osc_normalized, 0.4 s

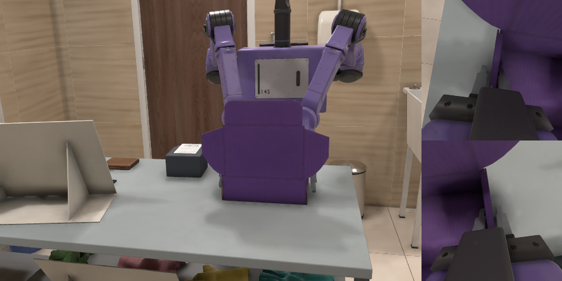R 577 -144 27, 55 -8 -83, -2 -100 8, 21. L 588 92 27, 55 5 -83, -5 -99 -9, 21. Base. Camera 1769 61 493, -94 -20 -26, -19 98 -4

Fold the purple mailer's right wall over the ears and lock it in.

[-0.014, -0.001, 0.124, 0.047, 0.060, 0.000, 0.35, -0.030, -0.010, 0.127, -0.049, 0.072, 0.029, 0.35, 0.000, 0.000, 0.000]
